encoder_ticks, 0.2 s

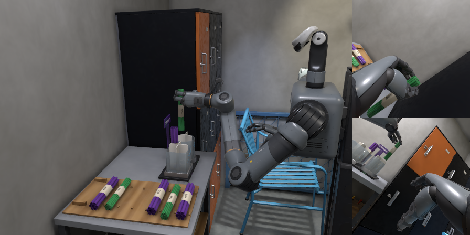R joints -20 102 -67 137 -89 -85 145, 292 -271 62, 78 1 -62, 62 0 78, 96, tips 17 -13 122, 29 106 123, 6 107 125, -18 107 121. L joints 36 14 -42 114 -34 -71 144, 610 -26 349, 77 -64 0, -64 -77 -1, 26, tips 17 -25 123, 25 -68 124, 6 -68 124, -14 -42 56. Torso joints 606. Base. Camera 137 1256 663, 35 -89 -30, -93 -36 -4
1824,3204,1280,3606,1036,1079,3703,96,17,-13,122,29,106,123,6,107,125,-18,107,121,2463,2210,1572,3343,1659,1241,3690,26,17,-25,123,25,-68,124,6,-68,124,-14,-42,56,606,0,0,2048

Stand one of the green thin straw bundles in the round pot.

1824,3206,1280,3607,1036,1078,3703,96,17,-13,122,29,106,124,6,107,125,-18,107,121,2454,2214,1569,3343,1655,1249,3695,11,18,-38,120,25,-62,123,6,-62,122,-13,-42,56,605,0,0,2048
